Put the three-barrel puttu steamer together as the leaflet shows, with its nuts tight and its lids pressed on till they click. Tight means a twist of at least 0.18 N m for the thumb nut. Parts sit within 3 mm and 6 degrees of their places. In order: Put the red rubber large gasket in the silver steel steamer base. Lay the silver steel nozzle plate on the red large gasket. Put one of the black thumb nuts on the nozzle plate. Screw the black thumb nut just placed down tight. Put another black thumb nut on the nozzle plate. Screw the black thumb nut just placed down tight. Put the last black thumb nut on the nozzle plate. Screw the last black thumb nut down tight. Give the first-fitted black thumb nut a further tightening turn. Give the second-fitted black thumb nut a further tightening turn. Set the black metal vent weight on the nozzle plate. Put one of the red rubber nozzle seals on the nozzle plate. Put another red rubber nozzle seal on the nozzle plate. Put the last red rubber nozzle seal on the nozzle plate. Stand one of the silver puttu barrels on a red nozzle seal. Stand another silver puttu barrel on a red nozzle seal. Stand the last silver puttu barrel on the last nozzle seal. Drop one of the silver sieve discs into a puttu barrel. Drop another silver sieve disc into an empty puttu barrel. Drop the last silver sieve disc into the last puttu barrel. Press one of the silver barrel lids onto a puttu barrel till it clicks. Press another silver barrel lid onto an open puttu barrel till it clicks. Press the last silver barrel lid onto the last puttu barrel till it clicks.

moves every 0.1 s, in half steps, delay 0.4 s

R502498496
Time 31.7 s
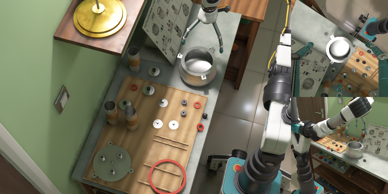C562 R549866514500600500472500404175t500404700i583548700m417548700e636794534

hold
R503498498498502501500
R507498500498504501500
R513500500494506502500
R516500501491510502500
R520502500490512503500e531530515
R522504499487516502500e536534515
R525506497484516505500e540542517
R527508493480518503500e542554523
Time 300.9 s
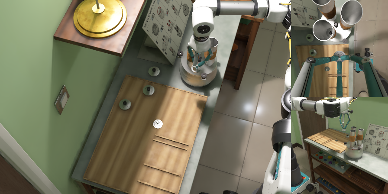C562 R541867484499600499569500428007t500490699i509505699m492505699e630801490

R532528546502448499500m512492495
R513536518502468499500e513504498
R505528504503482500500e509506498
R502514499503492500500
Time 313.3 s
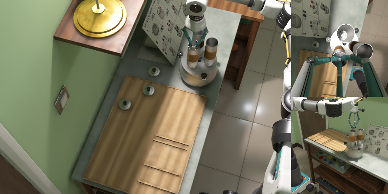C562 R538866505502600502579500439008t500489699i509505700m491505699e624803491

Ri501500500
Rt500501500i501500500
hold
R500490497
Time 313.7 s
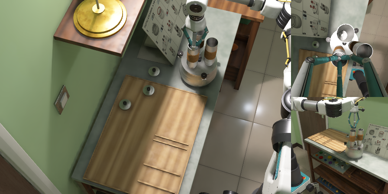C562 R538866505502600502579500439011t500488699i510507700m490506699e624803491

R502478496
R502468496
R502462496t500499500i501501500m499501500
R500466497t500498500
R500474497i501501500m499500500
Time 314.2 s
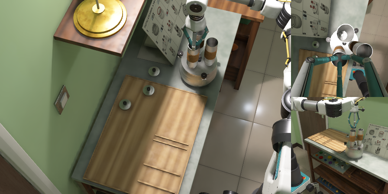C562 R538865505502600502579500439012t500488699i511507699m489507699e624803491

R502484496t500498500i501500500
hold
Rt500499501
hold
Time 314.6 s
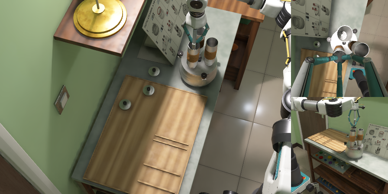C562 R538860505502600502579500439015t500487699i512507699m488507699e623802491

hold
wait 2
R500492497
R500486497
R500484497
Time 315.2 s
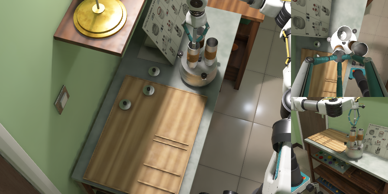C562 R538859505502600502579500439016t500485700i513507700m488507699e623802491

hold
hold
hold
hold
R492496486500492500500t500495500i504502500m495503501
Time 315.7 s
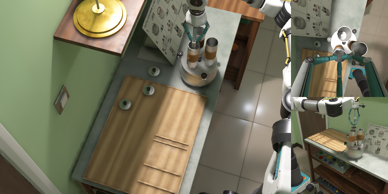C562 R538857505502600502579500439016t500485700i513507700m488507699e623802491

R477498472500482500500t500492500i507504500m493504501
R451498447500462500500
R424504427497444500500i503502500
R397516415497426500500
R381534416497418500500
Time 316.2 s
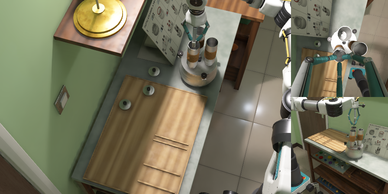C562 R537857504502600502580500440021t500482700i515508700m485508699e622802491

R379564440497412500500
R385590476498412501500
R405612516498410501500
R425624550498410501500
